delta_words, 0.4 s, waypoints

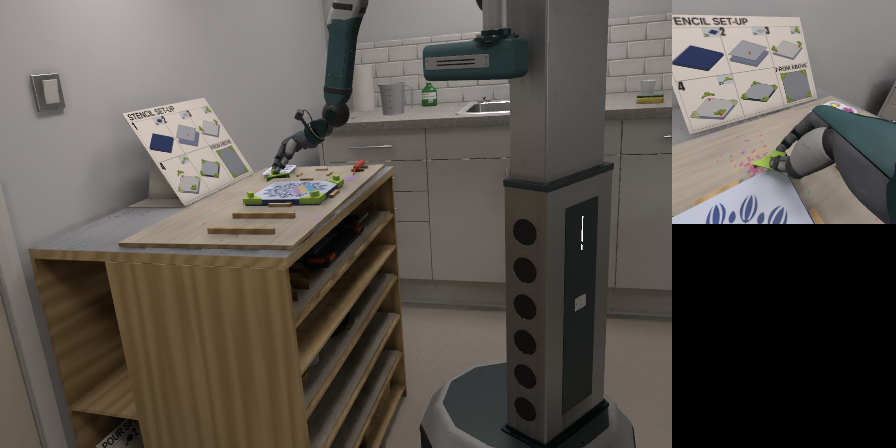R -199 310 1676, -60 74 -31, -44 2 90, 0, tips 15 36 124, 16 58 126, 6 44 67. Base. Camera 1227, -3 28 96, 100 9 0

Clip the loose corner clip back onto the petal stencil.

R near 3 tipaway 0 close 1t501509497i502492497m500500497 B500500500
